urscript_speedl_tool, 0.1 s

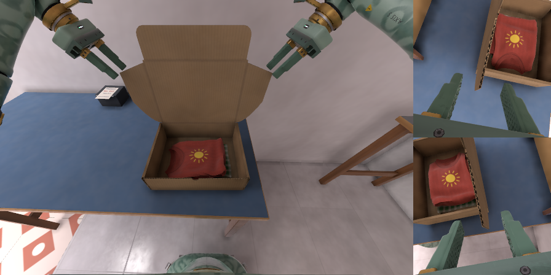R 205 176 430, -57 82 0, 0 0 100, 50. L -271 177 430, 56 83 1, 0 1 -100, 51. Base. Head 0 49. Camera 1292, 0 75 66, 100 0 0

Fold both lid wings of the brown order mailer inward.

speedl(in_tool([0.001, -0.004, 0.033, 0.00, 0.00, 0.00]), a=5) # right
rq_move(140) # right
speedl(in_tool([0.002, -0.001, 0.033, 0.00, 0.00, 0.00]), a=5) # left
rq_move(136) # left
set_base([0.000, 0.000, 0.00])
set_head([0.00, 0.00])
